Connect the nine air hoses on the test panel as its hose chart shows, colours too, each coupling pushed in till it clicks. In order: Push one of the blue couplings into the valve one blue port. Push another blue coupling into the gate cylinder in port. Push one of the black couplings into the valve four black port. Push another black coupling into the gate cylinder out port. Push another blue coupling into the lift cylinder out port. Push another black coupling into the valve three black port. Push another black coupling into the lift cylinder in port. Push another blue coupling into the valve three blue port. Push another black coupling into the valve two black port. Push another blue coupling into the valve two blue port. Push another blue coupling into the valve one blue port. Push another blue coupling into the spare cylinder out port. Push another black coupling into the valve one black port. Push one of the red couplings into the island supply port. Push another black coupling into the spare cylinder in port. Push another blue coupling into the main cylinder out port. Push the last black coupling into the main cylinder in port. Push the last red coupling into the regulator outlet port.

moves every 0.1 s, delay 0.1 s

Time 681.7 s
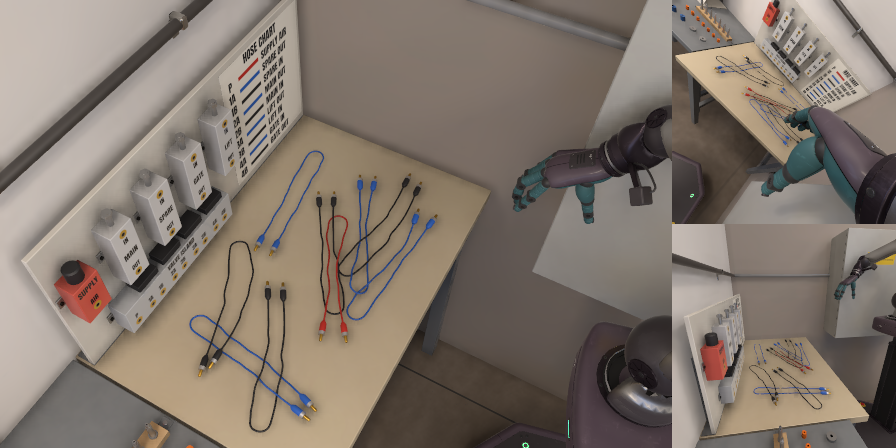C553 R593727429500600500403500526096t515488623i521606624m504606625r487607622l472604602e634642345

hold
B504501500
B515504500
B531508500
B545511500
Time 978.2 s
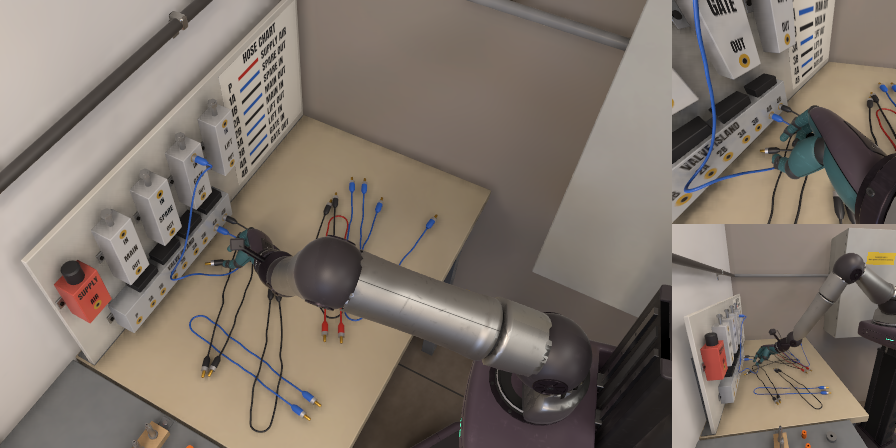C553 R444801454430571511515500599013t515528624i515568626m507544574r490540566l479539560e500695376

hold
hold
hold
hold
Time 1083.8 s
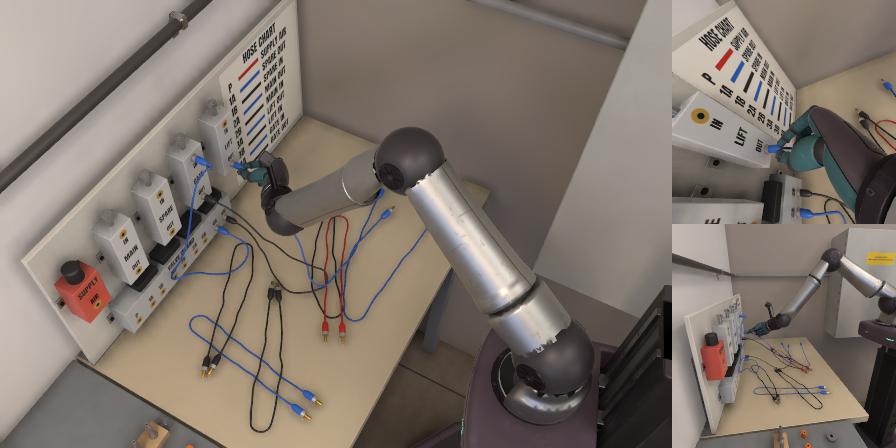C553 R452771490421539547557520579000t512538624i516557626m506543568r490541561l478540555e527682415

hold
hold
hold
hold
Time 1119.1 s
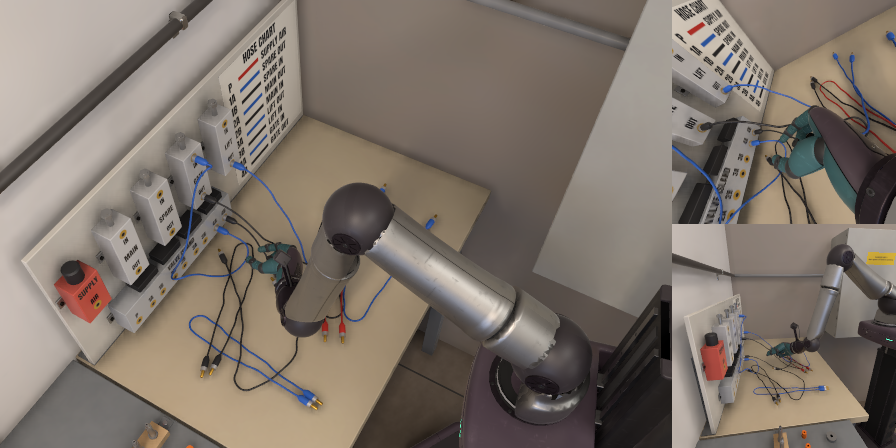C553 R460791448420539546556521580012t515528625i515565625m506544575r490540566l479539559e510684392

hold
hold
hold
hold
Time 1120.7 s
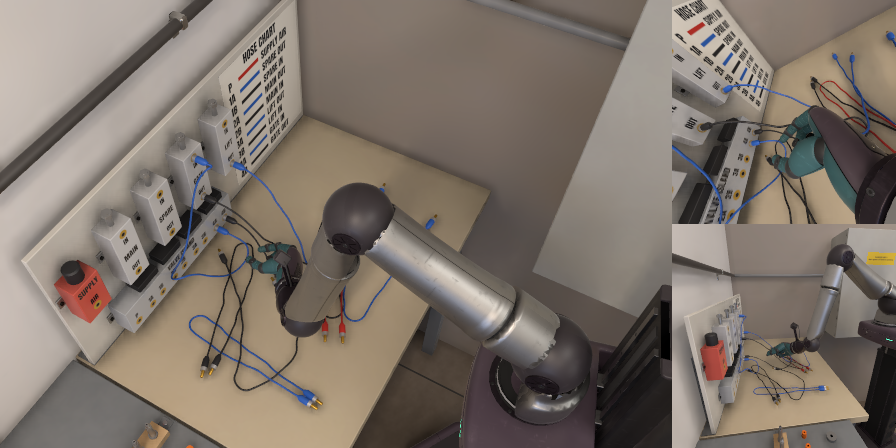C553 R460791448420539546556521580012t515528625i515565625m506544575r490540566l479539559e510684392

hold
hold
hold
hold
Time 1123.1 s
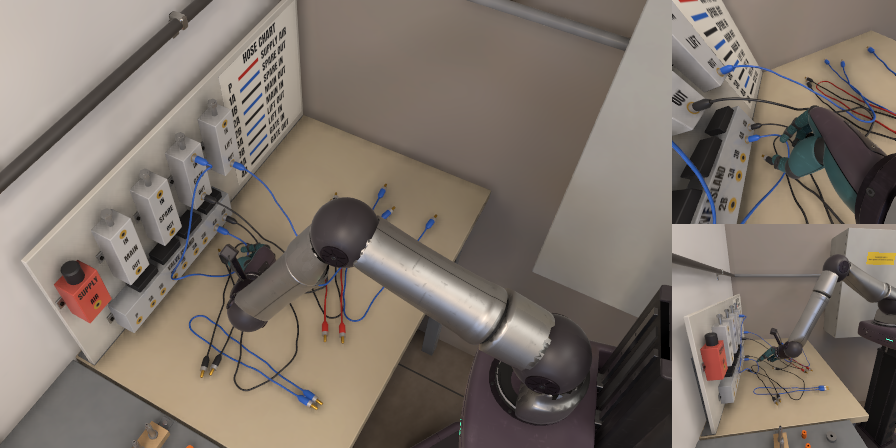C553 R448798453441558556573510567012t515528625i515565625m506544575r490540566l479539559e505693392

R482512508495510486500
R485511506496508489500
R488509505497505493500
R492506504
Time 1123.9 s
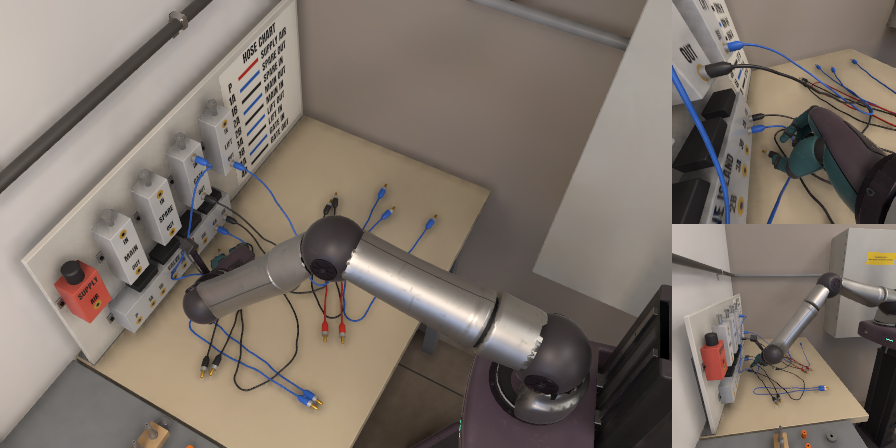C553 R441804456459570559582500557012t515528625i515565625m506544575r490540566l479539559e502708395

hold
hold
hold
hold
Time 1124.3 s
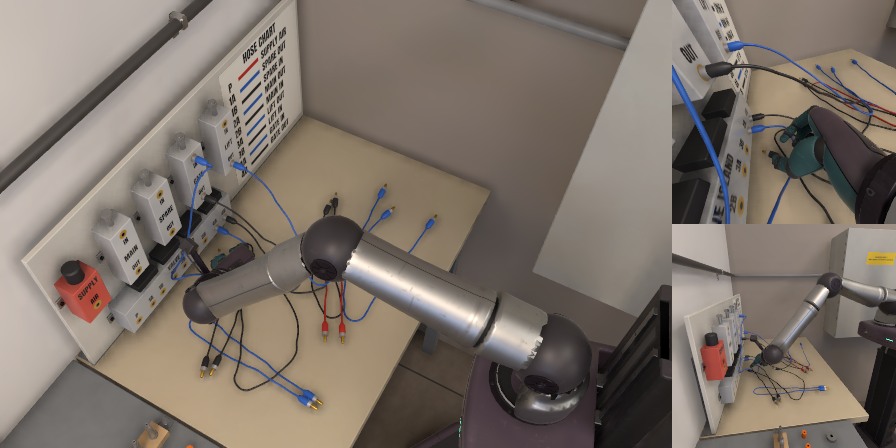C553 R441804456459570559582500557012t515528625i515565625m506544575r490540566l479539559e502708395

hold
hold
hold
hold
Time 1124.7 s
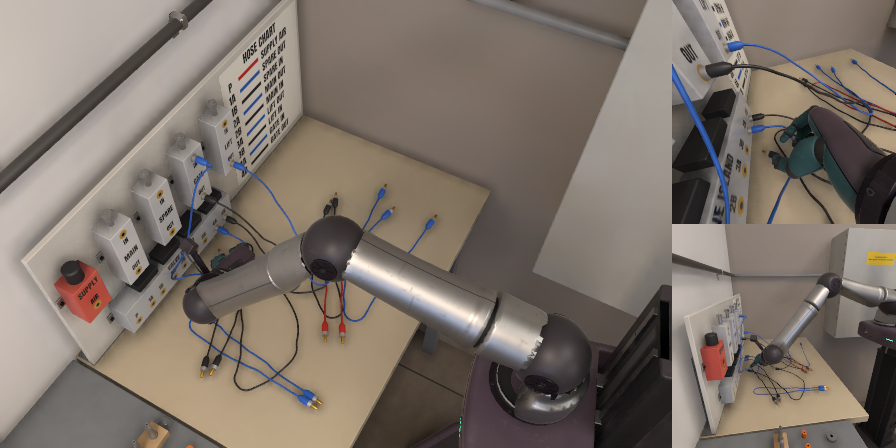C553 R441804456459570559582500557012t515528625i515565625m506544575r490540566l479539559e502708395

hold
hold
hold
hold
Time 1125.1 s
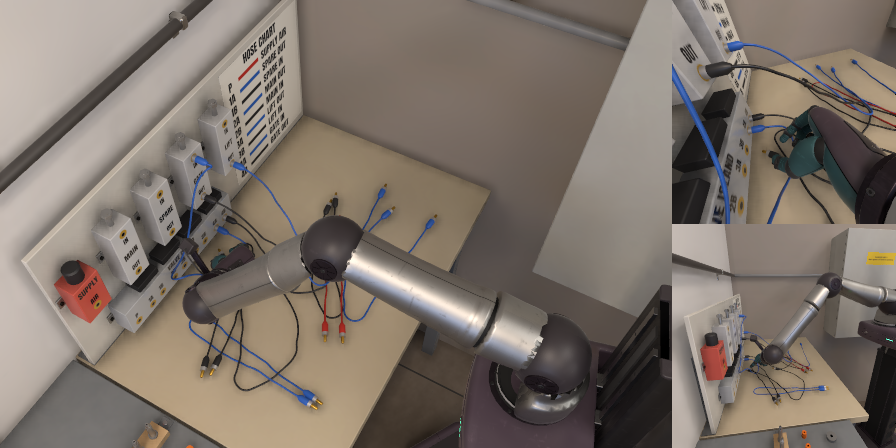C553 R441804456459570559582500557012t515528625i515565625m506544575r490540566l479539559e502708395

hold
hold
hold
hold
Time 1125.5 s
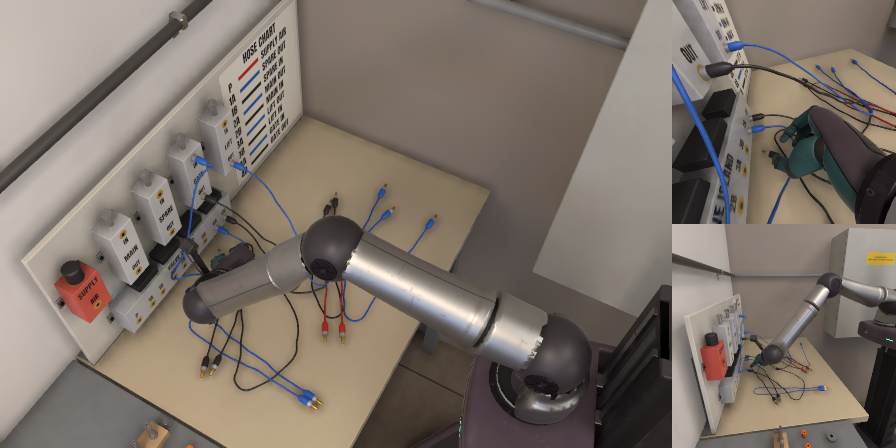C553 R441804456459570559582500557012t515528625i515565625m506544575r490540566l479539559e502708395

hold
hold
hold
hold
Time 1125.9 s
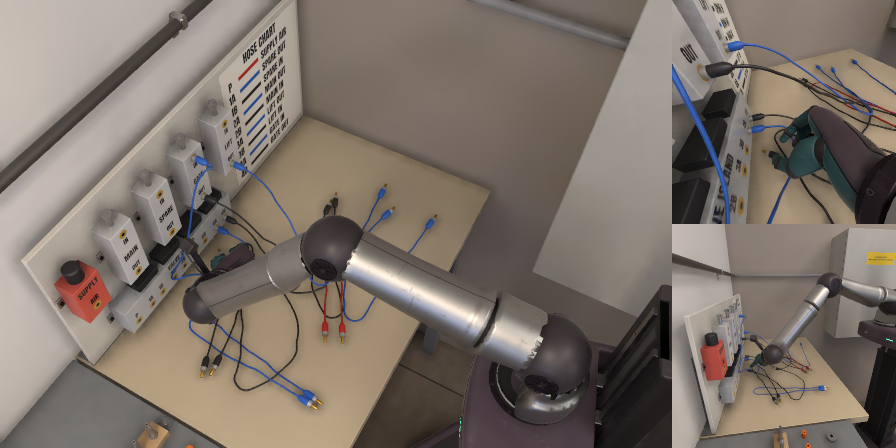C553 R441804456459570559582500557012t515528625i515565625m506544575r490540566l479539559e502708395

hold
hold
hold
hold
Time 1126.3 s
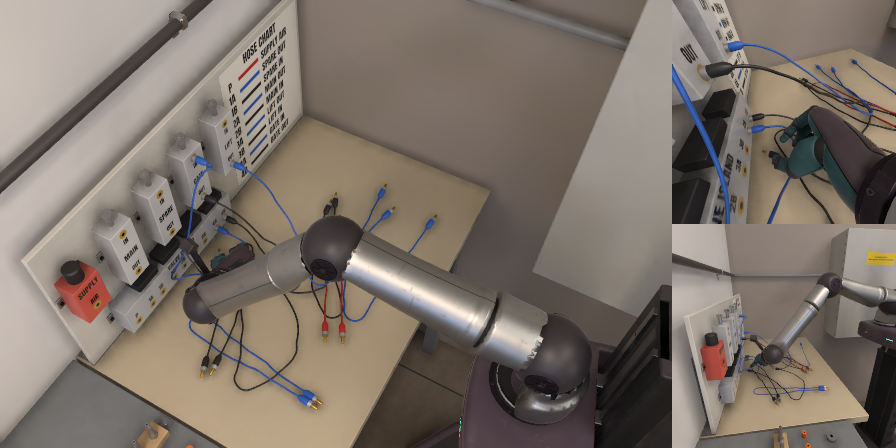C553 R441804456459570559582500557012t515528625i515565625m506544575r490540566l479539559e502708395

hold
hold
hold
hold
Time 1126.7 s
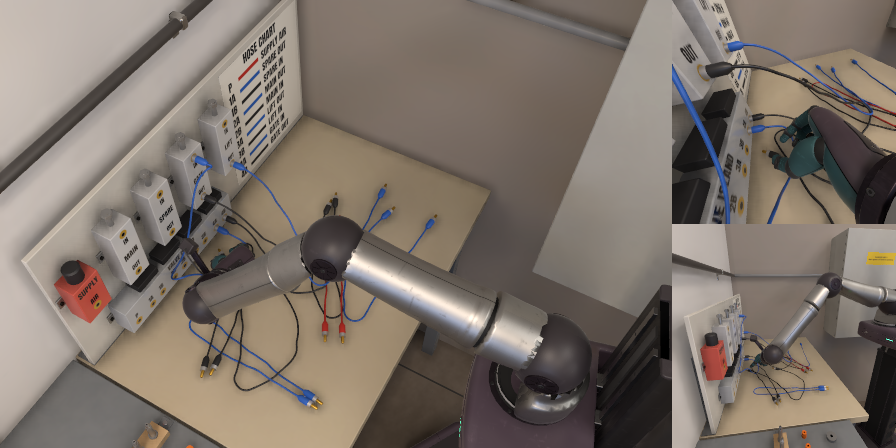C553 R441804456459570559582500557012t515528625i515565625m506544575r490540566l479539559e502708395

hold
hold
hold
hold
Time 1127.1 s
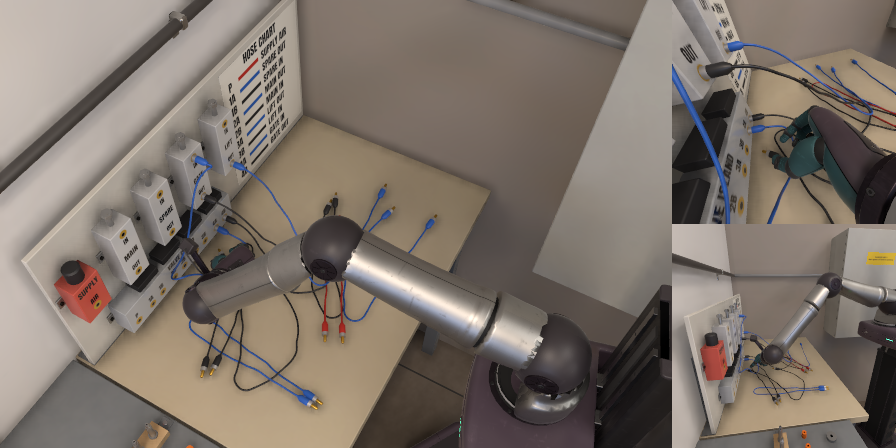C553 R441804456459570559582500557012t515528625i515565625m506544575r490540566l479539559e502708395

hold
hold
hold
hold
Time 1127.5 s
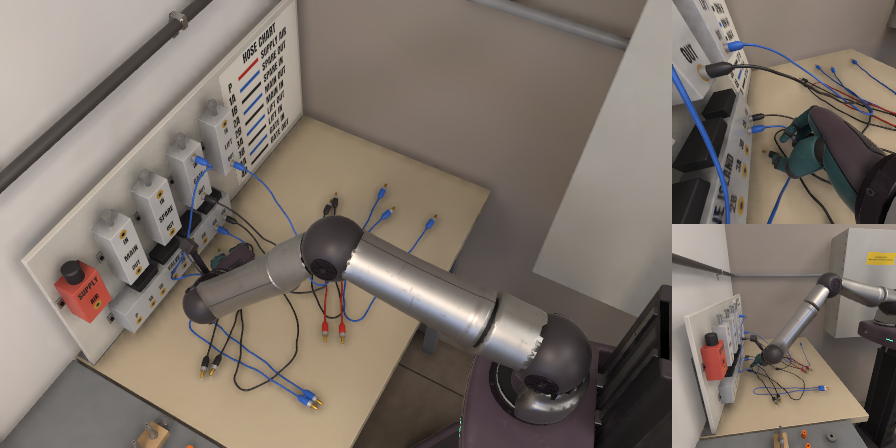C553 R441804456459570559582500557012t515528625i515565625m506544575r490540566l479539559e502708395

hold
hold
hold
hold
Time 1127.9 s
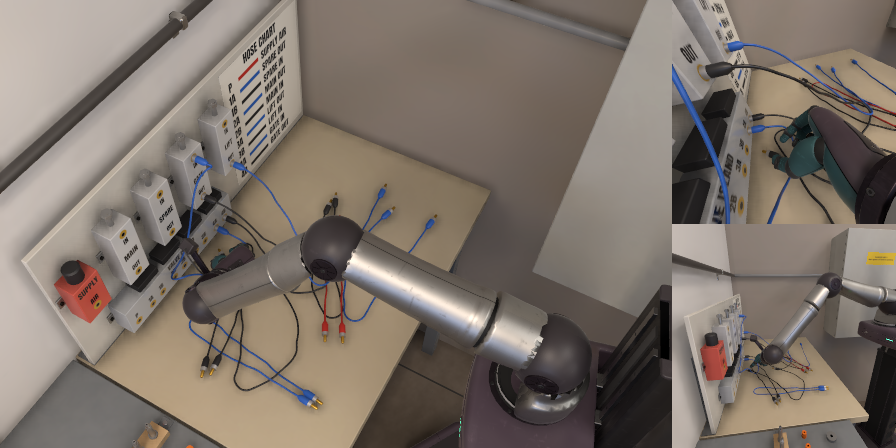C553 R441804456459570559582500557012t515528625i515565625m506544575r490540566l479539559e502708395

hold
hold
hold
hold
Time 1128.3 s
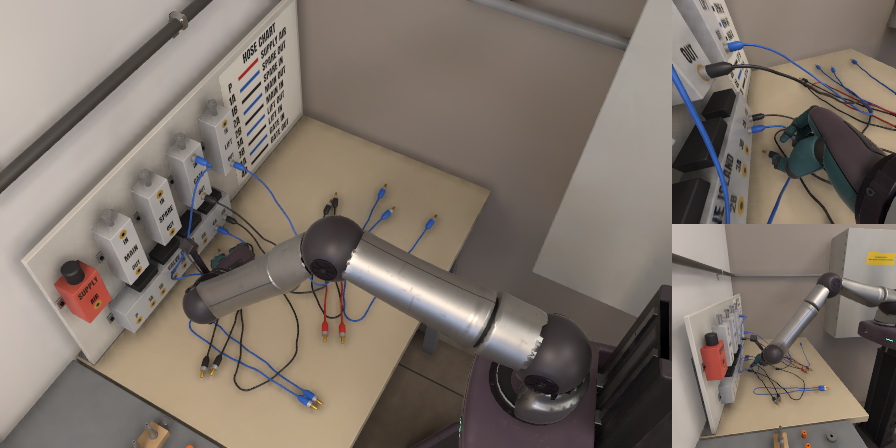C553 R441804456459570559582500557012t515528625i515565625m506544575r490540566l479539559e502708395

hold
hold
hold
hold
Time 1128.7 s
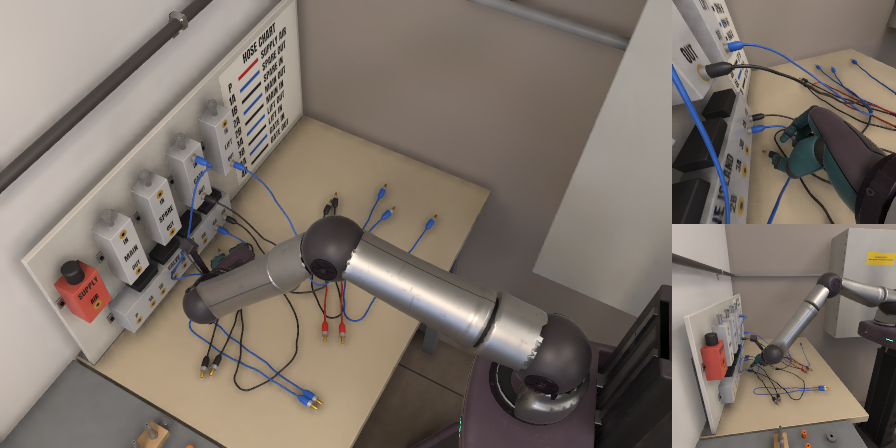C553 R441804456459570559582500557012t515528625i515565625m506544575r490540566l479539559e502708395

hold
R498505504499502500500t500502500i500499500
R495511508499504499500t501506499i501495499m500500498r500500499
R493519512498507498500t500502500i500499500m500500499r499500500
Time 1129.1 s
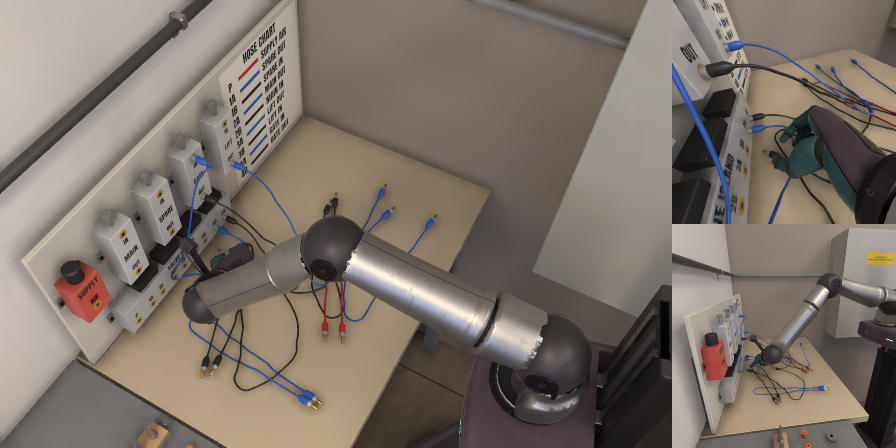C553 R441804457459570559582500557011t515528625i515564625m506544575r490540566l479539559e502708396

R492524514497509498500
R494524512497508498500m500500501
R496523510497506499500t500499500
R498517506
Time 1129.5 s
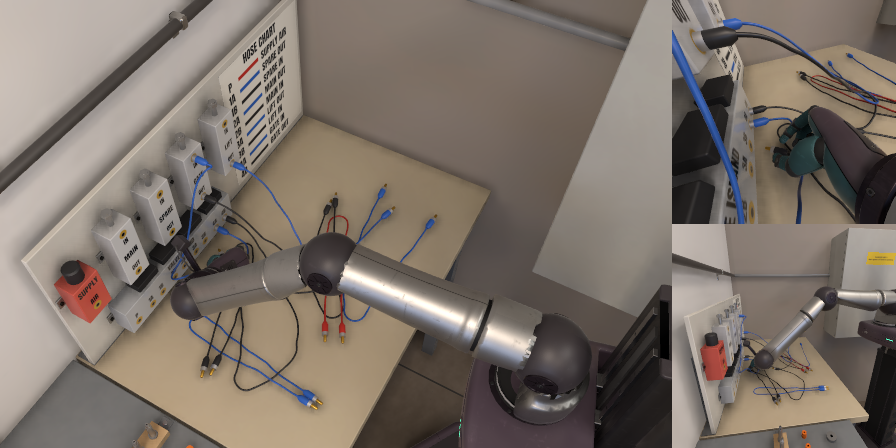C553 R438811461466572560587500550009t515530625i515564625m506544574r490540566l479539559e500721397

R499511504499502500500
hold
hold
hold
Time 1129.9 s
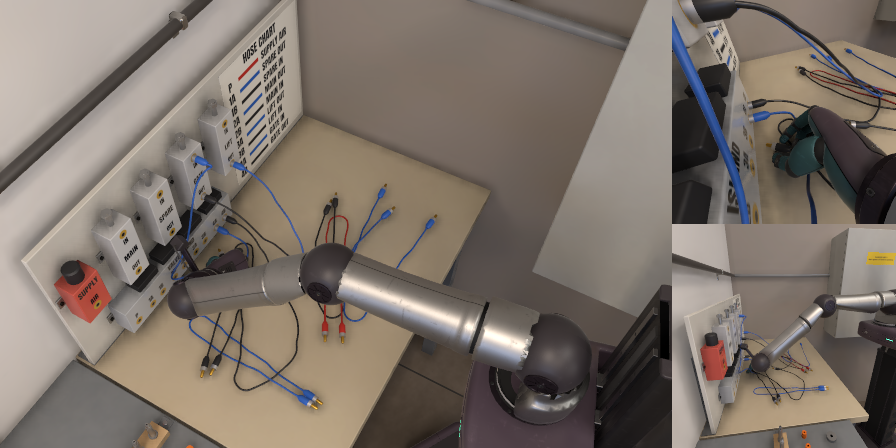C553 R437815462468573560588500547009t515530624i515564625m506544574r490540566l479539559e500728397

hold
Rt499499500
hold
hold
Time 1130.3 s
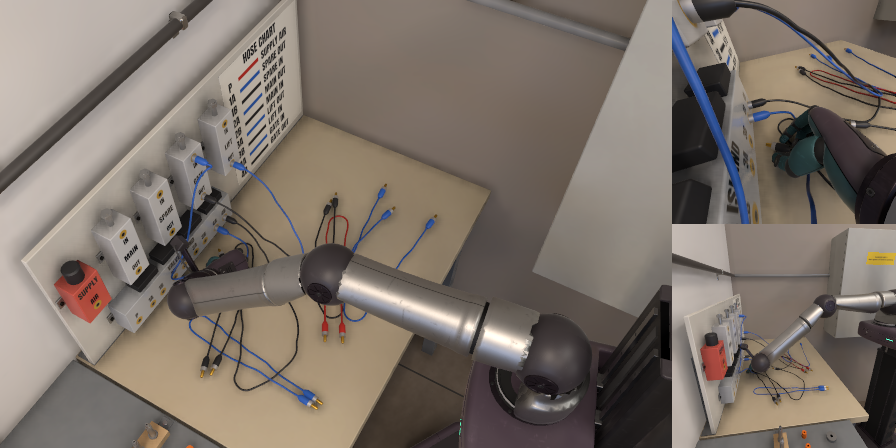C553 R437815462468573560588500547009t516530624i515564625m506544574r490540566l479539559e500729397

hold
hold
hold
Rt498498500
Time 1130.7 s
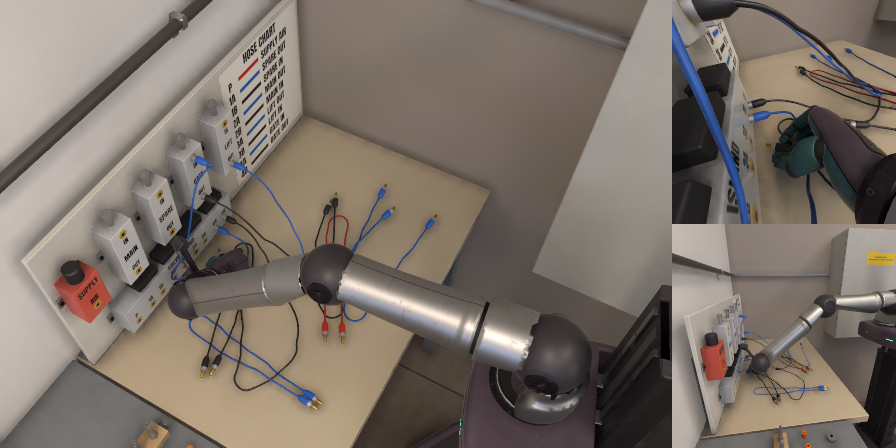C553 R437815462468573560588500547009t516530624i515564625m506544574r490540566l479539559e500729397

hold
hold
hold
Rt498499501
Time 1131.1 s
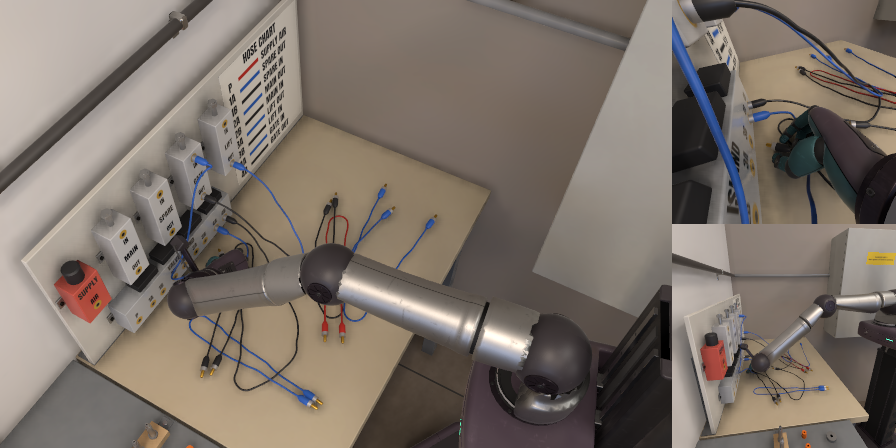C553 R437815462468573560588500547009t515530624i515564625m506544574r490540566l479539559e500729397

hold
hold
hold
Rt498498500
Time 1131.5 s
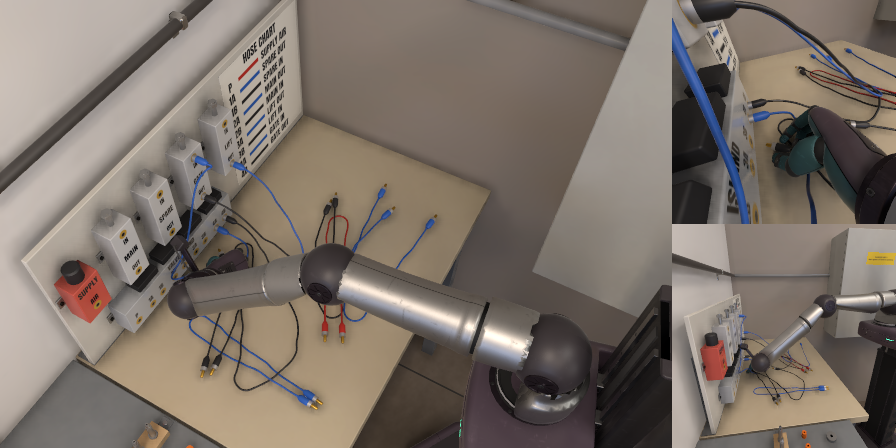C553 R437815462468573560588500547009t515530625i515564625m506544574r490540566l479539559e500728397

hold
hold
R502502500500501500500t499504500i500495500
R503502500500503500500
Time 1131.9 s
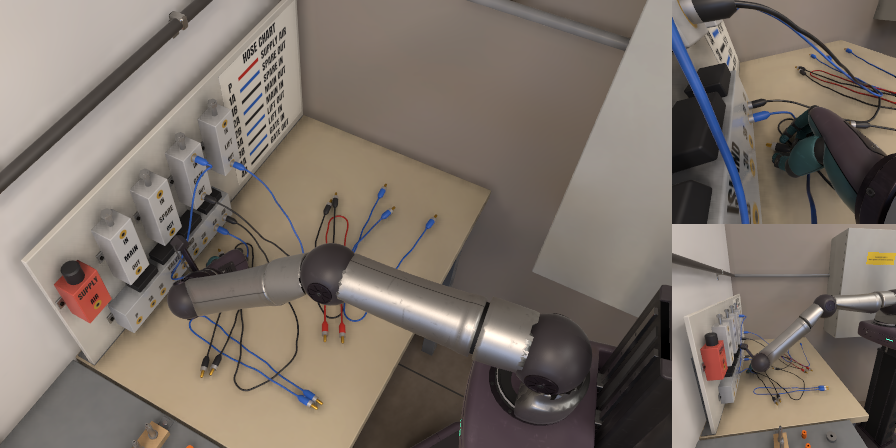C553 R437815462468573560588500547009t515530624i515564625m506544574r490540566l479539559e500729397

Rt499505500i500495500
R503502501t499506500i501495500
Rt499504500i501495500
Rt499505498i501496498m500500499
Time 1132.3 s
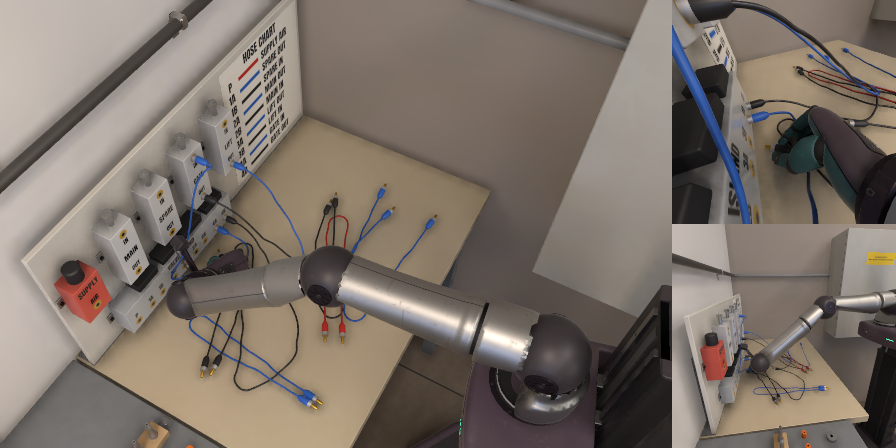C553 R438815462469573561589500545004t517533625i516559626m506544574r490540566l479539559e500730397

Rt499510496i501492496m500500497r500500498l500500498
Rt499514495i501489495r500500497
Rm500500497l501500497
Rm500500497r500500497
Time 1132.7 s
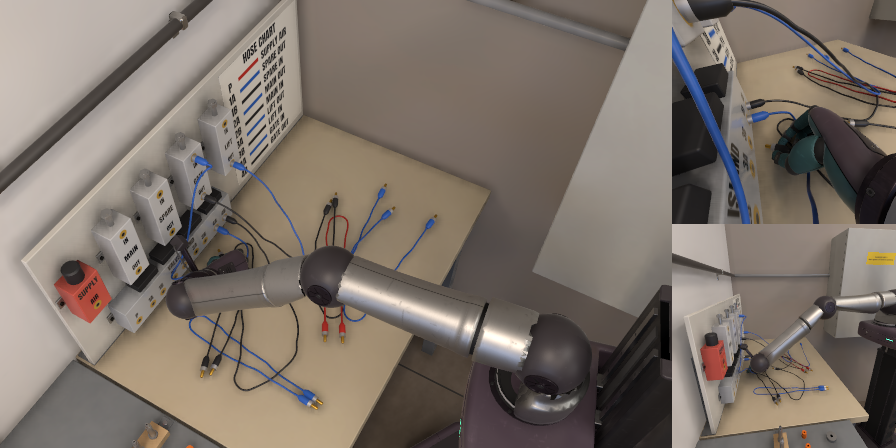C553 R438815462469573561589500545002t517533624i516557625m506544572r490540564l478540557e500730397

Ri502490497m500500497r500500497l501501498
Rm500500497l500500498
Rm500500497r500500497l500500498
hold
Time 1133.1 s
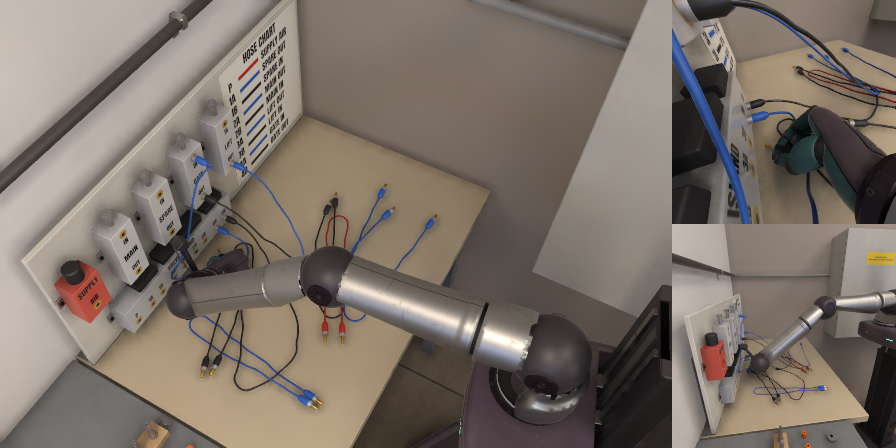C553 R438815462469573561589500545003t517533624i516557625m506544568r490540561l479540555e500730397

Rm500500497r500501497l500501498
R502499500500499500500t499515495i502487495m500500497l500501498
R503497499500496500500t499516495i502486495r500501498l500501498
R504491498500490500500m500501498r500501498
